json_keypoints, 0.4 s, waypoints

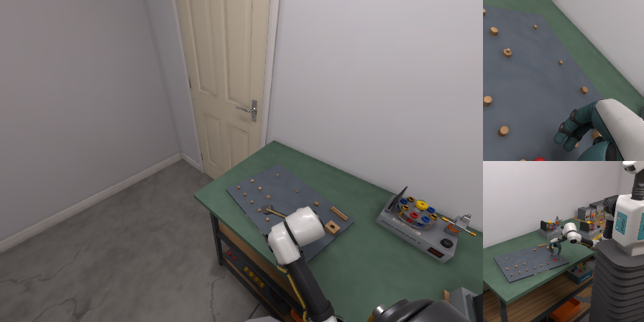R 326 -342 938, 0 0 -100, 63 -78 0, 31, tips 15 23 124, 23 70 125, 6 70 125, -10 40 66, -21 39 60. Base. Head -22 38. Camera 73 -36 1525, 73 -29 -62, -38 -93 0
{"arm": {"points": [325.9, -341.6, 1057.7, 309.8, -322.1, 937.7, 342.0, -362.0, 937.8], "thumb": [15.0, 23.4, 124.2], "index": [23.4, 69.6, 125.1], "middle": [6.4, 69.7, 125.3], "ring": [-10.1, 40.2, 65.8], "little": [-21.0, 39.3, 59.7]}, "base": [0.0, 0.0, 0.000], "head": [-0.386, 0.663]}

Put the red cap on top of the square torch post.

{"arm": {"points": [327.2, -342.5, 1008.1, 311.1, -323.2, 888.0, 343.2, -363.0, 888.2], "thumb": [14.9, 23.6, 124.2], "ring": [-10.1, 40.2, 64.9], "little": [-20.7, 39.3, 59.8]}, "base": [0.1, -0.1, 0.000]}
